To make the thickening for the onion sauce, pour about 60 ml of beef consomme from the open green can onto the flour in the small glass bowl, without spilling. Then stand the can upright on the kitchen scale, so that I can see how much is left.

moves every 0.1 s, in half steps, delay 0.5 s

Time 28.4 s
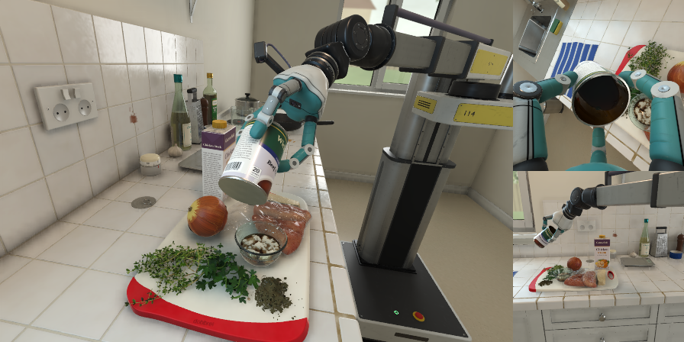C524 R503529338445561442514574565060t500462646i532518646m466520646e557491387

hold
R502502508502500500500
R507504520
R509510538506500498500
R511516554512498496500
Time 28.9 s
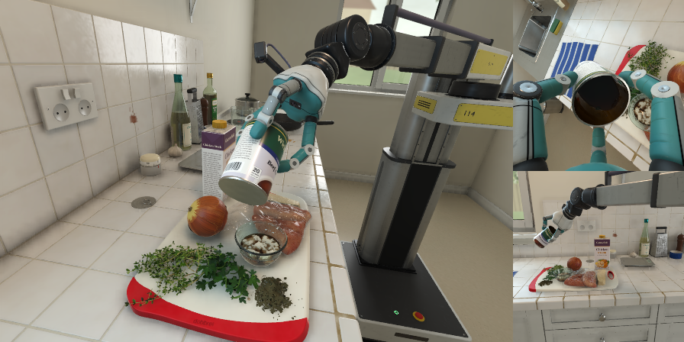C524 R503529338445561442514574565060t500462646i532518646m466520646e557492387

R516526572518498496500
R520532586524496495500
R522536593530494495500
R520536595534494493500
R520536592536492493500
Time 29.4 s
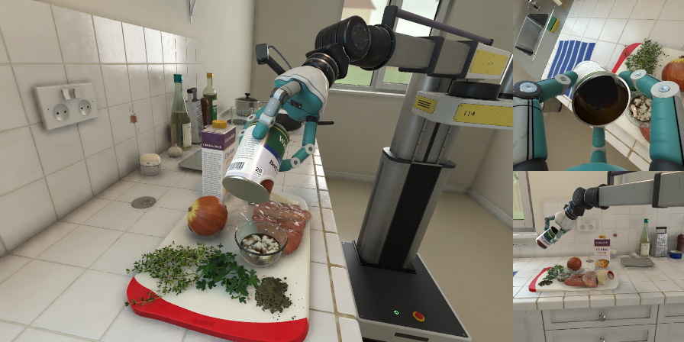C524 R504530342446563444514573567060t500462646i532518646m466520646e558492390

R520532590536490493500
R518530588536490493500
R516526586536490493500
R514522586536488493500
R510518588534486493500
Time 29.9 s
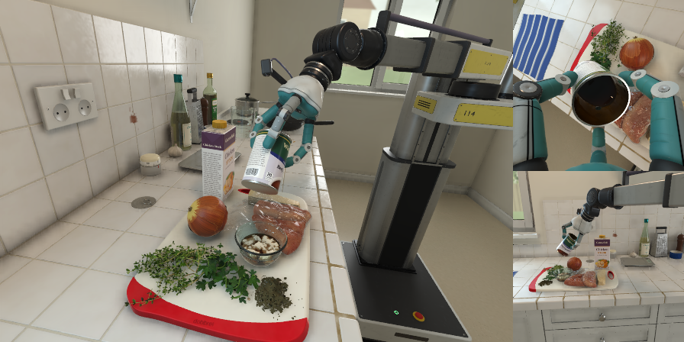C524 R509539365451577458514554583060t500462646i532518646m466520646e561492403

R502516592534484491500
R496512594532484491500
R489508596530482491500
R481506599528480491500
R469504599524480493500
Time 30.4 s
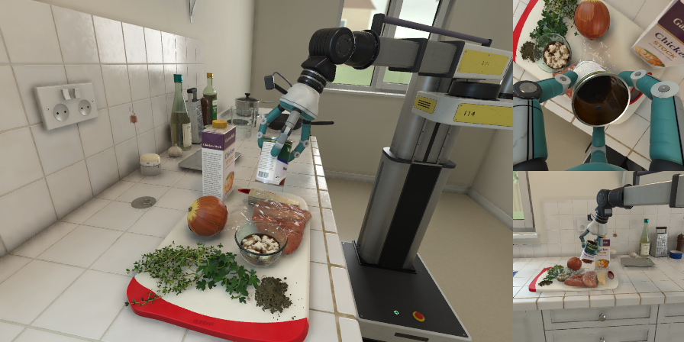C524 R514547389460590481508524597060t500462646i532518646m466520646e561492412

R459502597516480496500
R448500593508480498500
R440500590502482500500
R430500582500482502500
R424500576500482502500
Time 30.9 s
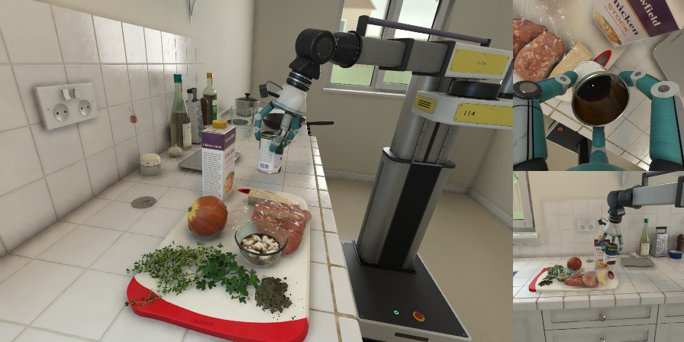C524 R513550415468595501492496600060t500462646i532518646m466520646e555491423

R422498574502484500500
R420500572502486500500
R420500570500486502500
R420500568500488502500
R426498566500492500500
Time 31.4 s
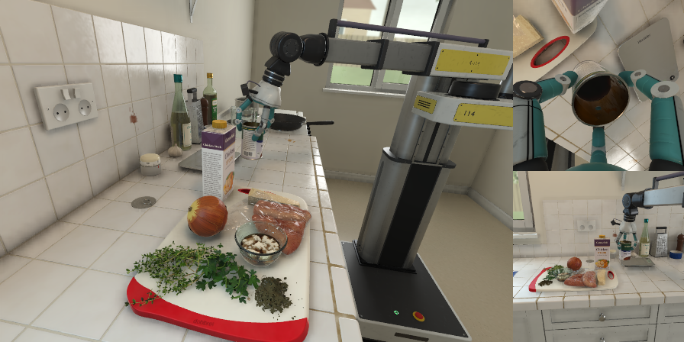C524 R498550439470595503475489596060t500462646i532518646m466520646e542492444

R432498560500494500500
R443498549
R457500537
R473500525
R482498514
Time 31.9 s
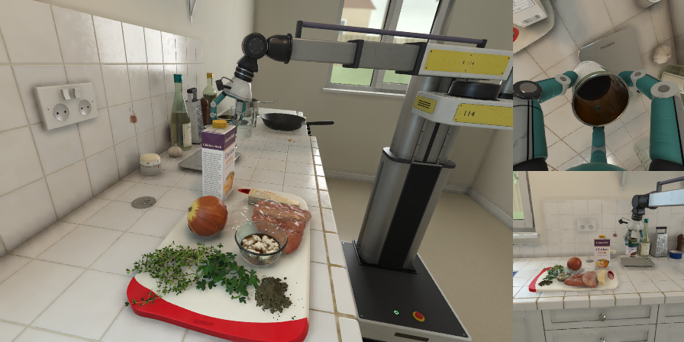C524 R477550458469595499462489592060t500462646i532518646m466520646e521492462

R492498506
hold
hold
hold
R500510500e502512502
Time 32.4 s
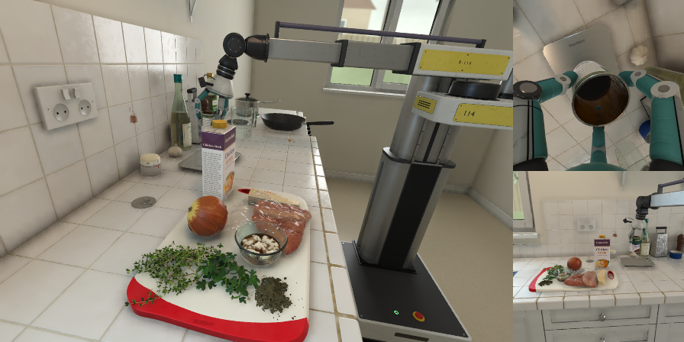C524 R463550470470595498459489591060t500462646i532518646m466520646e508492473

R500526500e502528502
R500544500e498540502
R502554500e496546502
R502558500e494546502
R500556500e496546502
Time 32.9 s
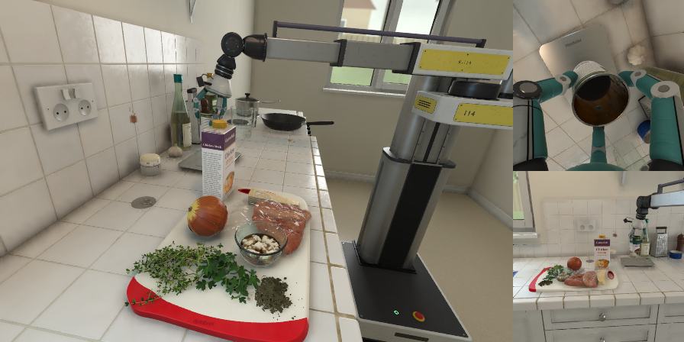C524 R462550471469595498459489591060t500462646i532518646m466520646e506492473

R500550500e500544502
R500536500e506540502
hold
hold
hold
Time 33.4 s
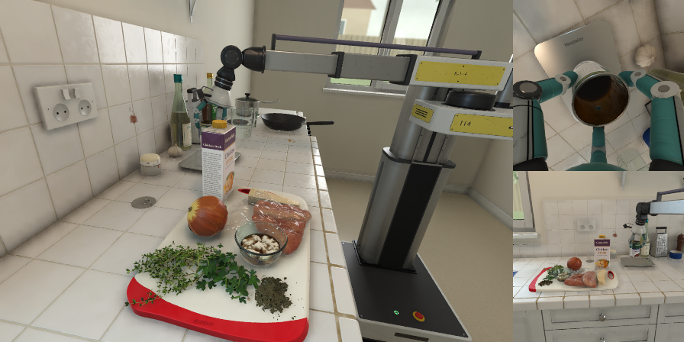C524 R462560471470596498459489591060t500462646i532518646m466520646e506502473

hold
hold
R502500500500498500500
hold
R500502500
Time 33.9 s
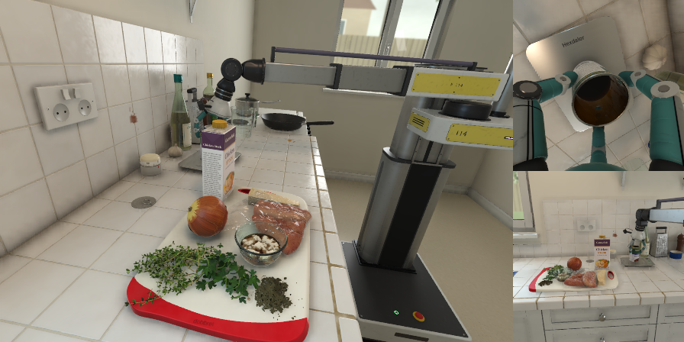C524 R462568471469595498459489591060t500462646i532518646m466520646e506509473

R500504500
R500506500i480488493m524487492
R502508500
R500508500
R500508500
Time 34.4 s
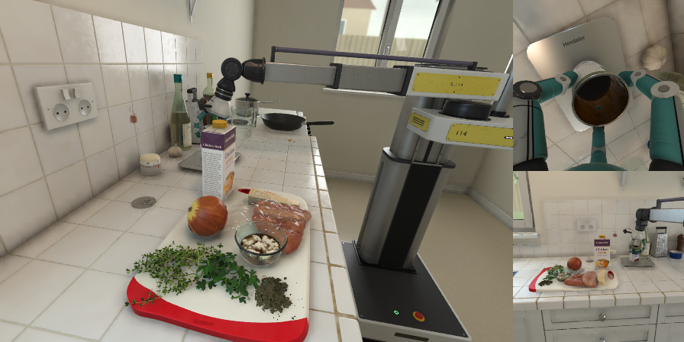C524 R462567471469595498459489590060t500462646i532518646m466520646e507509473

R500498500e500498500
Ri478489492m521485492
hold
hold
hold
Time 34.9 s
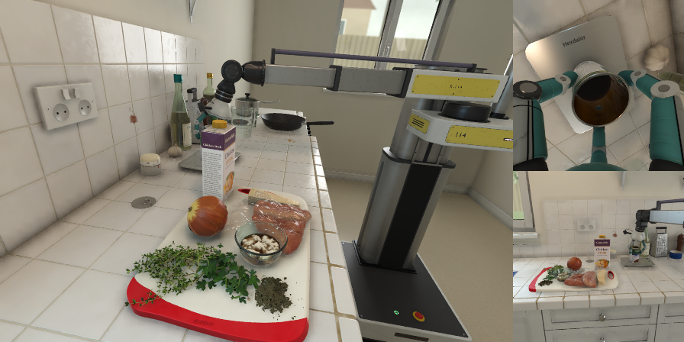C524 R462569471469595498459489590060t500462646i533517646m467521646e507511473

Rt500510498i487494497m514491497
Rt500502500i498499500m503499500
Rt500499500i501500500m500501500
hold
Rt500499500i500500499m499500500
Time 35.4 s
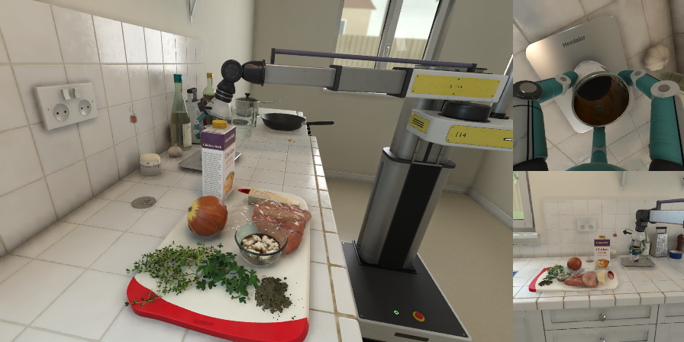C524 R462569471469595498459489590060t500462646i532517646m467521646e506510473

hold
Rt500496500i502502500m496501500
Rt500491500i507506501m492503500
Rt500489500i512509500m490504500
Rt500491500i510507500
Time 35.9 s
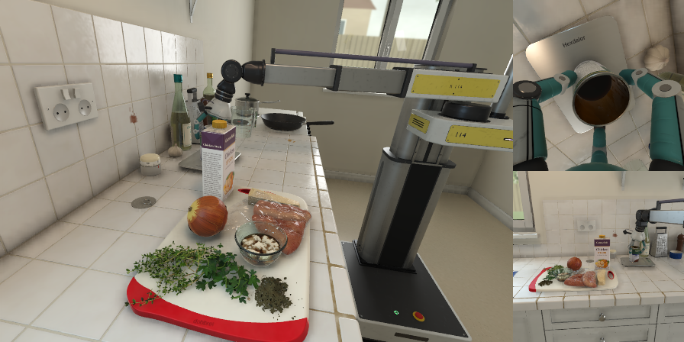C524 R462569471469595498459489590064t500461646i535518647m466522647e507510473

Ri505503500
hold
hold
hold
R500498500
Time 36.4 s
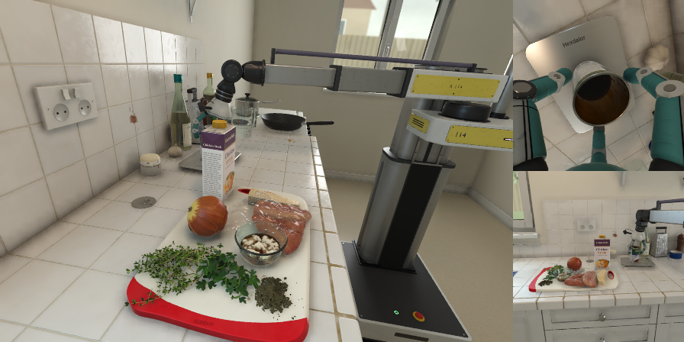C524 R462569471469595498459489590079t500452646i541523647m459525647e507510473

R500488500e500490500
R500474500e500474500
R500460500e502462500
R500448500e504456500
R500440500e508454502
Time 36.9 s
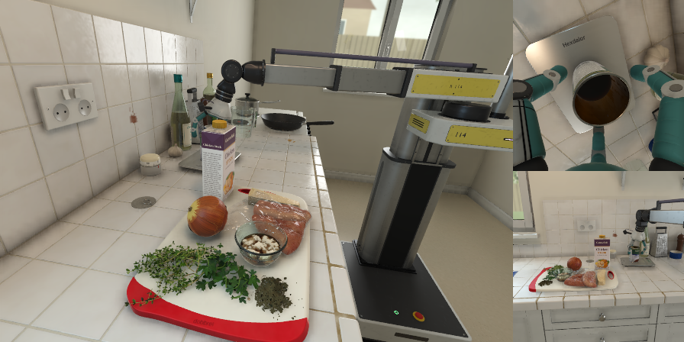C524 R462569471469595498459489590089t500448646i546526647m455526647e507510473

R502442500e506454500
R502444500e504454500
R500444500e500456500
R500442500e502456500
R500444500e500456500
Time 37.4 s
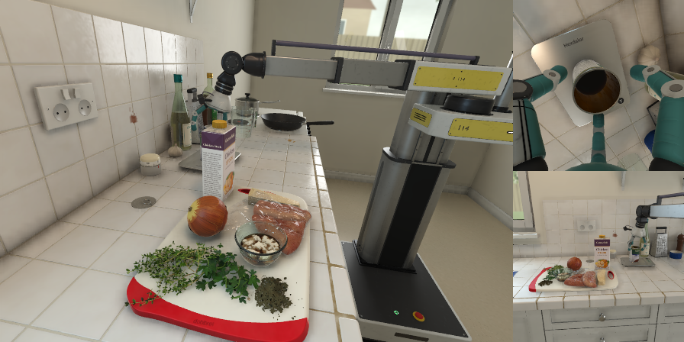C524 R462561471469595498459489590089t500448646i546526647m455526647e507503473

R500444500e500456500
R500450500e496456500
R500462500e494460500
R500480500
hold
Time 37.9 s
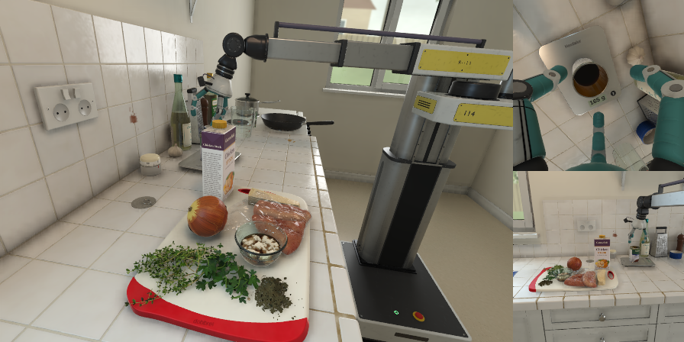C524 R462549471468595498459488590089t500448646i546526647m455526647e508490473

hold
hold
hold
hold
hold
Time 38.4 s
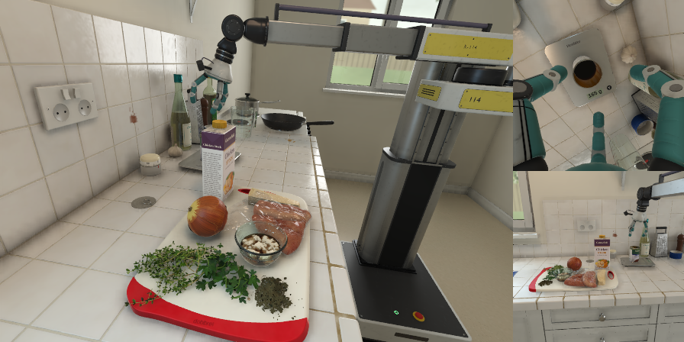C524 R462539471469595498459489590089t500448646i546526647m455526647e506480473

hold
hold
hold
hold
hold
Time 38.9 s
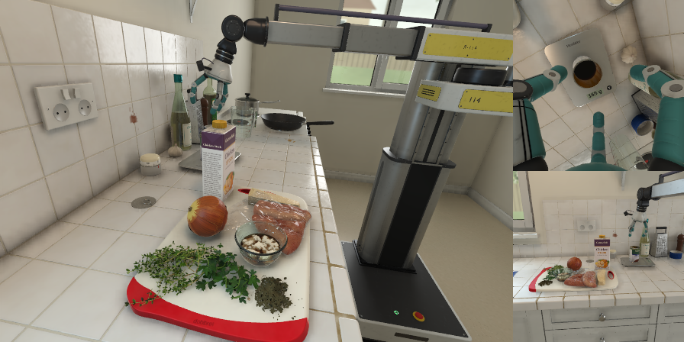C524 R462539471469595498459489590089t500448646i546526647m455526647e507480473

hold
hold
hold
hold
hold
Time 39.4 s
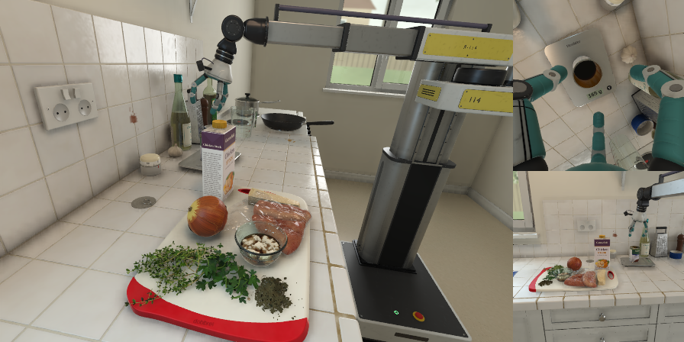C524 R462539471469595498459489590089t500448646i546526647m455526647e507480473

hold
hold
hold
hold
hold
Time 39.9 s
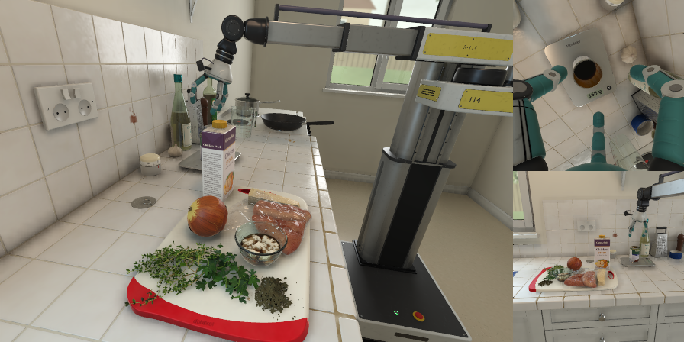C524 R462539471469595498459489590089t500448646i546526647m455526647e507480473

done
